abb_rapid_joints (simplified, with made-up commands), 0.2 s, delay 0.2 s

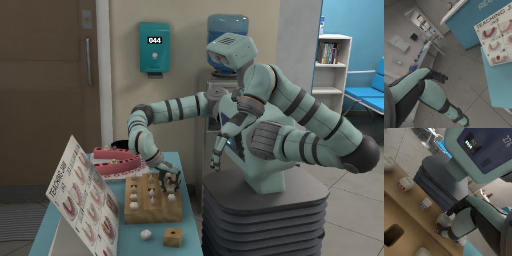R joints 90 28 -71 95 -95 107 60, 351 28 81, 0 0 -100, -99 16 0, 14, tips 13 20 104, 13 57 105, 5 37 56. L joints 122 132 -66 127 140 -123 94, 318 449 360, 0 -1 -100, -86 -50 0, 81, tips 13 10 103, 18 -89 104, 3 -90 105. Torso joints 182. Base. Camera 669 1290 736, -28 -91 -32, -96 28 3
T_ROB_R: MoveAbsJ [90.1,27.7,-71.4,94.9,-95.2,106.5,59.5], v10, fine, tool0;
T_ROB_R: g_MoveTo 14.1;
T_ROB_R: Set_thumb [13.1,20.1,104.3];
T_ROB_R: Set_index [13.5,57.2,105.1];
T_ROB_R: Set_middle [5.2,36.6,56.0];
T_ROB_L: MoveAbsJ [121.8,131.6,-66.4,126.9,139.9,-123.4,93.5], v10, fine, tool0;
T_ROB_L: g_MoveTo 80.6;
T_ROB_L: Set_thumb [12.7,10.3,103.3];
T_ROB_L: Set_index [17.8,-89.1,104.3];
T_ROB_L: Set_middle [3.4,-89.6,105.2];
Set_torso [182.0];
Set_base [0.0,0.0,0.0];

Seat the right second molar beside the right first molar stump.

T_ROB_R: MoveAbsJ [97.9,31.2,-69.8,94.7,-90.9,115.3,51.0], v300, fine, tool0;
T_ROB_R: g_MoveTo 0.4;
T_ROB_R: Set_thumb [14.1,32.9,101.0];
T_ROB_R: Set_index [15.0,43.6,101.2];
T_ROB_R: Set_middle [5.2,36.6,54.2];
Set_base [0.2,0.0,0.0];
